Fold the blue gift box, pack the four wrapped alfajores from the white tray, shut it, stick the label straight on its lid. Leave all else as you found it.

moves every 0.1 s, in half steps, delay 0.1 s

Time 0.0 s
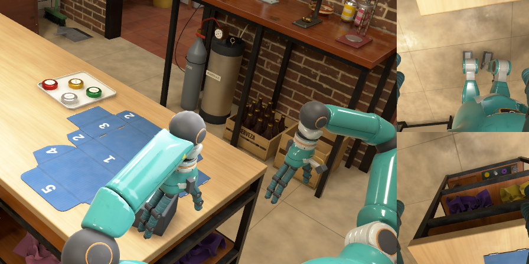C533 R594694499500600501423500436126t500425646i512574647m488574647e663660519 L513680442500600500578499563126t500575645i512426647m488426647e479651383

hold
R500494500 L500494500e495504507
R501482498e490502509 L503482499e491508518
R501468498502500501500e484500515 L503468499e489504524
R502456501e483490513 L501456498e494490521
R502448501e482482508 L500448500502500501500e502472511
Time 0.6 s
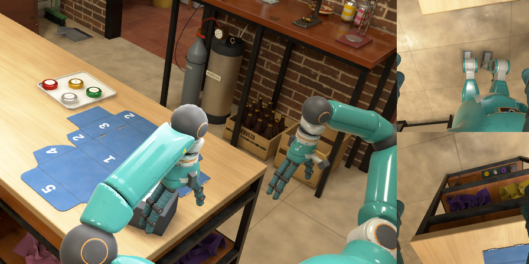C533 R594687499499600502423500436126t500425646i512574647m488574647e660659521 L514673441500600501578499563126t500575645i512426647m488426647e478650387

R500456500e485480507 L500458500e506466502
R500462500e490478505 L500462500e505462498
R500460500e490474503 L500460500e506458496
R500458500e488474504 L500458500e508456496
R500462500e490474503 L500462500e506458496
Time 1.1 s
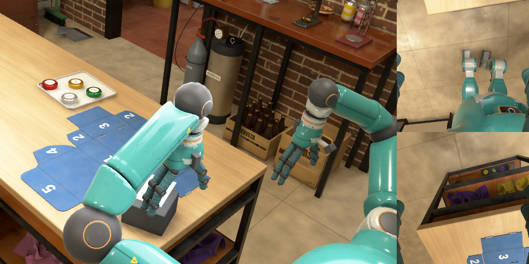C533 R594676499499600501423500436126t500425646i512574647m488574647e657654522 L514662441500600501578499563126t500575645i512426647m488426647e479642387

R499460502e494468500 L499460502e505458498
R499458502e497462497 L499458502e507456498
R499466502e501462496 L499466502498500499500e505460498
R498480499e506470496 L499482502e501470496
R497494501
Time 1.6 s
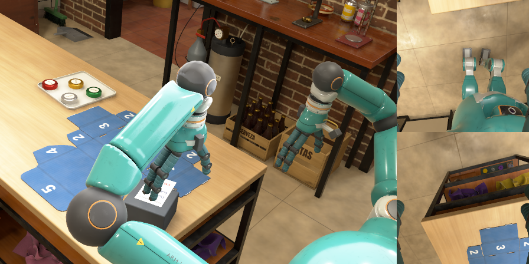C533 R594666499499600501423500436126t500425646i512574647m488574647e657643522 L514652442500600501578499563126t500575645i512426647m488426647e481629386

hold
hold
R501498498500500500500
L500498500
hold
hold
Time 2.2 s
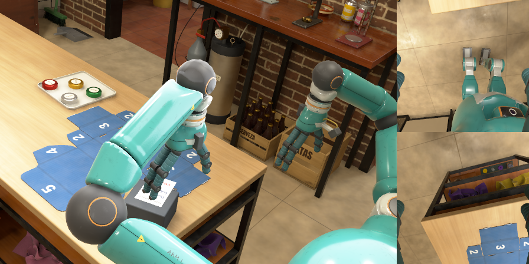C533 R594666499499600501423500436126t500425646i512574647m488574647e657643522 L513652442500600500578500563126t500575645i512426647m488426647e481629386

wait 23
R497500501
R493502502499502504500
R488504504500506506500
R483504507500508511500
R476506506500508513500
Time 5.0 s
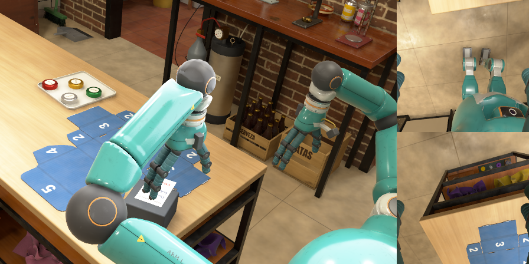C533 R591667500495600501421497439126t500425646i512574647m488574647e657644522 L513652442500600500578500563126t500575645i512426647m488426647e481629386

R471506509498510516500
R466508513500512519500e511502498
R460508517501514522500e518502498
R456506520501514526500
R453504523501514528500
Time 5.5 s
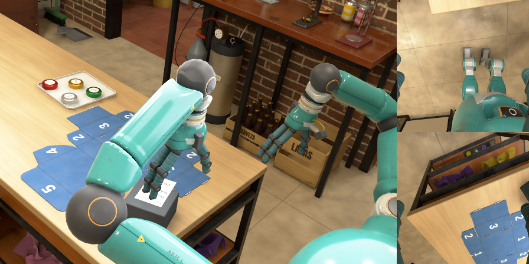C533 R581668504477597502417481448126t500425646i512574647m488574647e660645522 L513652442500600501578500563126t500575645i512426647m488426647e481629386

R449500528501516532500
R446496532502516535500e518506496
R445492535503516537500e521504495
R445488540505514538500e523506496
R446484544505514540500e523508496
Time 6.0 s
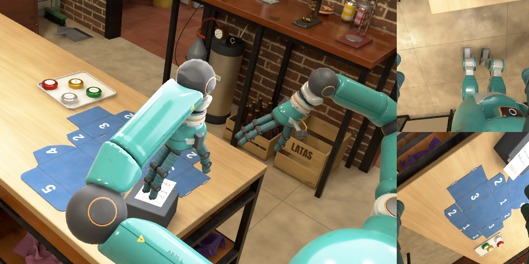C533 R567667512451587508419458459126t500425646i512574647m488574647e663647521 L513652442500600501578500563126t500575645i512426647m488426647e481629386

R447478547506514543500e525508494
R451472548510512544500
R456466546512508545500
R459460543511506546500
R467454539513502547500e527502489
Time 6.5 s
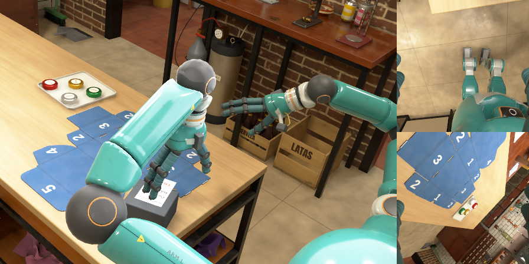C533 R553659525423560520437432462126t500425646i512574647m488574647e668649520 L513652442500600500578500563126t500575645i512426647m488426647e481629386

R473450533515498546500
R480448525518496545500
R486450514518492545500
R492450504521486542500
R500450494526482539500e529496485
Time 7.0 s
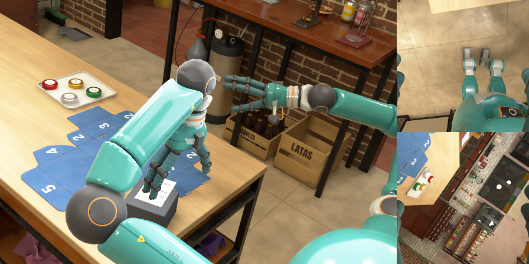C533 R547645532405521523470419449126t500425646i512574647m488574647e675651518 L513652442500600501578499563126t500575645i512426647m488426647e481629386

R511450483540478536500e530496483
R522454470558476527500
R527468461567478520500
R527482450571476515500
R526500439574474508500
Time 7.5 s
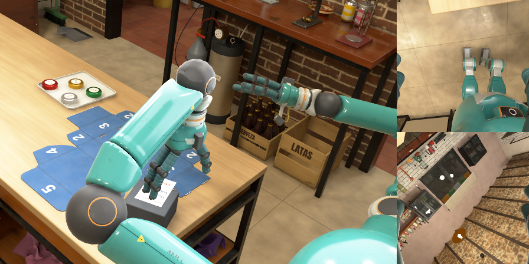C533 R551633524401489504503449414126t500425646i512574647m488574647e683651513 L513652442500600501578499563126t500575645i512426647m488426647e481629386

R525512430575470504500
R522520421578466503500
R515522416582464502500
R514526420584464503500
R515536429584464503500
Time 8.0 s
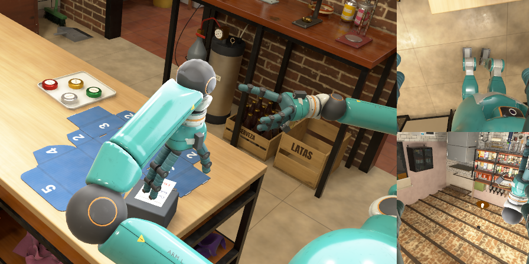C533 R558638501406498465534527410126t500425646i512574647m488574647e686648510 L513652442500600500578500563126t500575645i512426647m488426647e481629386

R517548440583464500500
R521556454582464498500
R521562471580468497500
R522564487576470496500
R523566500573472492500
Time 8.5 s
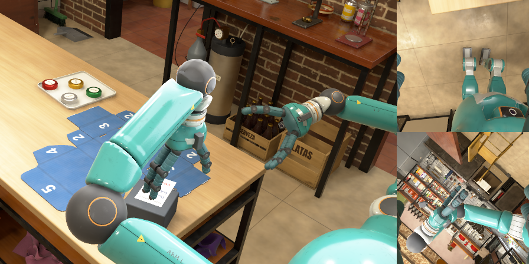C533 R563654490421534450555576465126t500425646i512574647m488574647e683649512 L513652442500600500578500563126t500575645i512426647m488426647e481629386

R524562515570474489500
R524556528569478487500e487494506
R522550538564480487500e488490504
R520544545560482486500e492490504
R520536552559486485500
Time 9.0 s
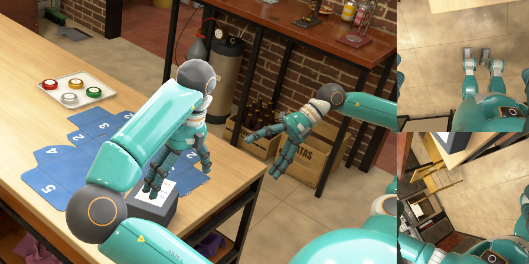C533 R569670498436569468564572526126t500425646i512574647m488574647e681647514 L514652442500600500578500563126t500575645i512426647m488426647e481629386

R521528554554488486500
R519520554550490486500
R519514554545492487500
R518506551541494487500
R516502549536496488500
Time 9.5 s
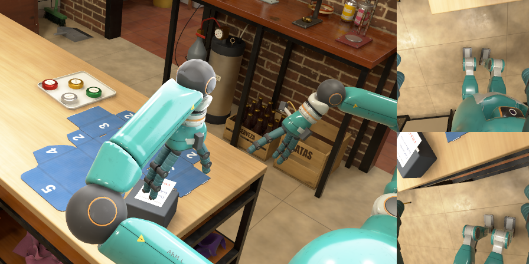C533 R575675513447585498568544558126t500425646i512574647m488574647e678646515 L513652442500600500578500563126t500575645i512426647m488426647e481629386

R513498545532498488500e494490500
R513496541529500489500
R513494534525500490500
R511496527520500492500
R507494522517500495500
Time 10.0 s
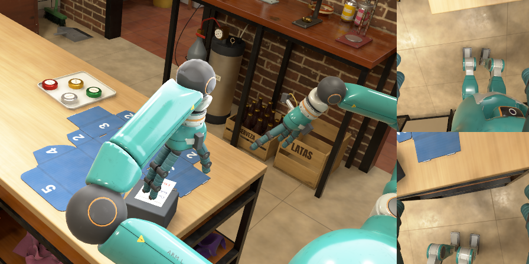C533 R578674524455587519571522567126t500425646i512574647m488574647e677645515 L513652442500600501578500563126t500575645i512426647m488426647e481629386

R505496517512500496500
R503496510508500496500
R502498505
hold
hold
hold
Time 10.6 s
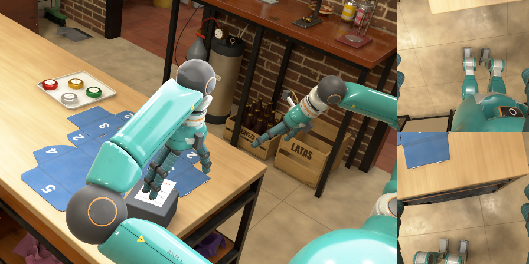C533 R579673527457587525571515568126t500425646i512574647m488574647e677645515 L513652442500600500578500563126t500575645i512426647m488426647e481629386

R500498500t500507500i500493500m500493500 L473520505513502505500t500492500i500508500m500508500e492504463
R500496500t500512500i500488500m500488500 L445542512526502510500t500488500i500512500m500512500e482518432
R498494499t500511500i500489500m500489500 L430550511532502512500t500489500i500511500m500511500e479532424
Rt500509499i500490499m500490499 L431550513534502512500t500491500i500511500m500511500e480538425
R500500500t500507500i500489500m500489500 L433550514534504512500t500493500i500511500m500511500
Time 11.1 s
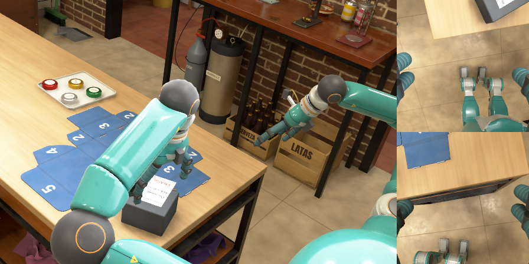C533 R579672527457587525571516568105t500438646i512560647m488560647e677644515 L500662445492597522579492561105t500562646i512440647m488440647e477635371

Rt500506500i500489500m500489500 L435550515532504512500t500494500i500511500m500511500
Rt500506500i500488500m500488500 L433552514532502512500t500494500i500511500m500511500
Rt500507500i500489497m500489497 L438548514532502512500t500494500i500511497m500511497
Rt500507500i500489492m500489492 L461528507521502507500t500493499i500511492m500511492
Rt500508500i500487486m500487486 L489508502t500492499i500512486m500512486
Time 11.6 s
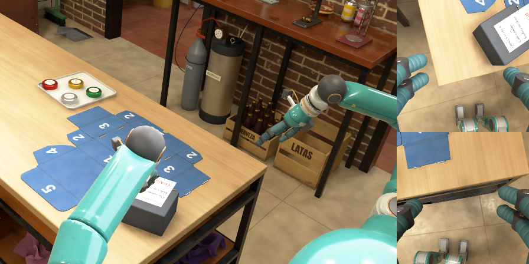C533 R579673527457587525571516568079t500447646i512544645m488544645e677644515 L485673449484588546581485556080t500553646i512456645m488456645e476643355

Rt500509497i500490487m500490487 Lt500491497i500511487m500511487
Rt500509493i500496493m500496493 Lt500491493i500504493m500504493
Rt500509490i500498497m500498497 Lt500491490i500502496m500502496
Rt500511487 Lt500489487i500501499m500501499
Rt500510495i500497498m500497498 L500500500t500490496i500503499m500503499
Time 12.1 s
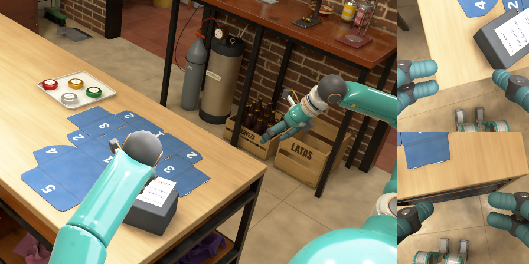C533 R579673527457587525571516568053t500462638i512532631m488532631e677644515 L484673449484587547582485556053t500538637i512468631m488468631e476643353

Rt500497503i500500499m500500499 Lt500503504i500501500m500501500 B500499501
Rt500497502 Lt500502501 B500498501
Rt500502495i500499500m500499500 Lt500498495 B500497502
Rt500509496i500494499m500494499 Lt500491495i500505498m500505498 B500496503
Rt500501497i500500501m500500501 Lt500499497i500499500m500499500 B501494504
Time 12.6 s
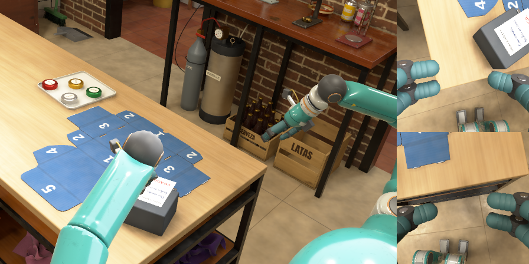C533 R579673527457587525571516569046t500467632i512530630m488530630e677644516 L485673449484587547581485556046t500533632i512470631m488470631e477643353

Rt500498499 Lt500501498 B501493505
Rt500498498i500503501m500503501 B501492506
B500491507
B500490507
B501488508
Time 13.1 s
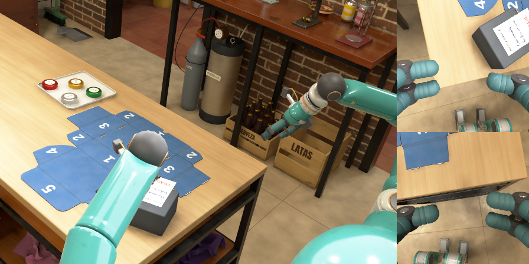C533 R580673529457587524569516570045t500468630i512531631m488531631e677644521 L487673449483587546580485558046t500532630i512469631m488469631e481643353

B501487509
B501486510
B501485511
B501484512
B501483513
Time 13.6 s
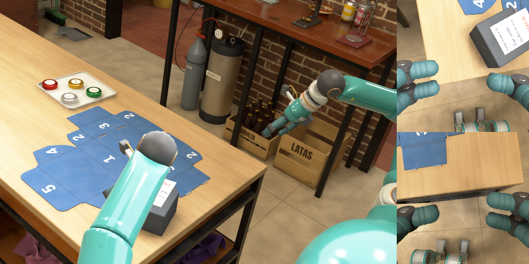C533 R580673533456587522567515573045t500468630i512531631m488531631e678644527 L490673450481587546578485561046t500532630i512469631m488469631e487643354

B502482513
B502481514
B501480515
B501478516
B502477516
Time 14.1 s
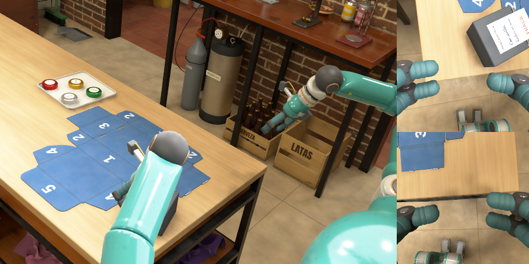C533 R580673539455587520563515576045t500468630i512531631m488531631e678644537 L494673450479587545575485565046t500532630i512469631m488469631e496643354

B502476517
B502476518
B502475519
B502474519
B502472520
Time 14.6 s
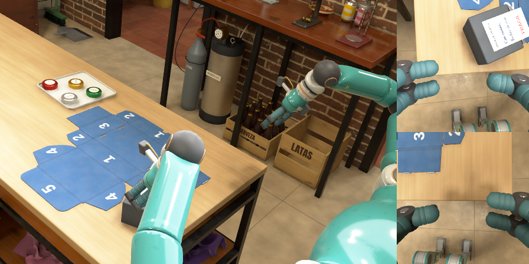C533 R579673545453587517558515580045t500468630i512531631m488531631e677644550 L500673452476587543570485570046t500532630i512469631m488469631e508643356

B502471520
B502471521
B503470522
B503469523
B503468523
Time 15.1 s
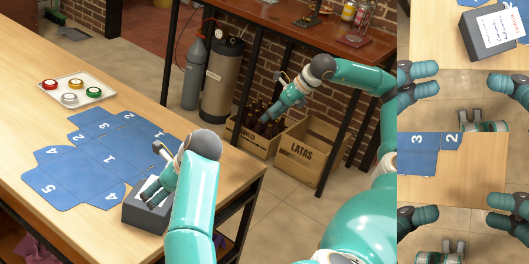C533 R578673554452587513550515585045t500468630i512531631m488531631e675644569 L507673454472587541564485576046t500532630i512469631m488469631e525643360

B503468523
L500500500 B503467524
B502466525
B502465525
B503465525
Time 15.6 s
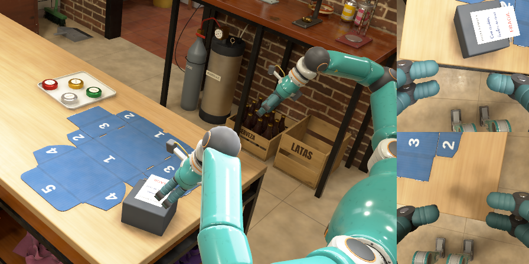C533 R576673564451587508543515589045t500468630i512531631m488531631e671644587 L515673457468587538557485581046t500532630i512469631m488469631e541644365

B504464526
B504464527
B503463527
B503462527
B503462528
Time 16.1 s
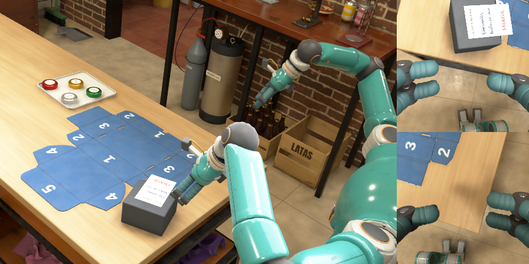C533 R573673573451587504534515593045t500468630i512531631m488531631e666644603 L521673461465587535549485586046t500532630i512469631m488469631e554644371

B503461528
B503461528
B504461529
B504460529
B504459529
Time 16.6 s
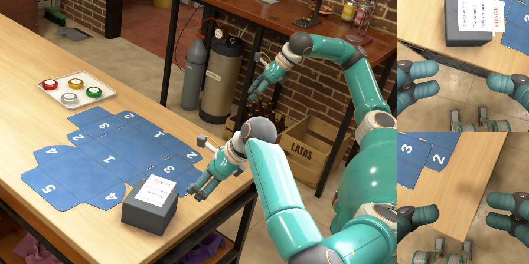C533 R568673584451587498523515596045t500468630i512531631m488531631e656644627 L530673467461587531539485591046t500532630i512469631m488469631e575644382

B503459529
B503459530
B504459530
B504459530
B504459530
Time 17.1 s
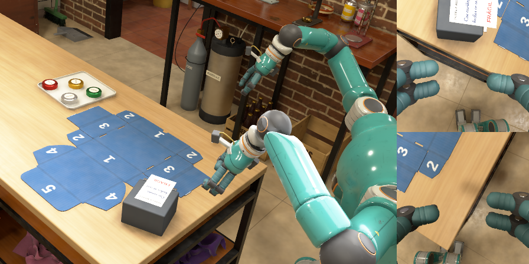C533 R563673593451587493513515598045t500468630i512531631m488531631e647644642 L537673473458587527529485594046t500532630i512469631m488469631e588644391

B504459530
B504458531
B503458531
B503458530
B504458530
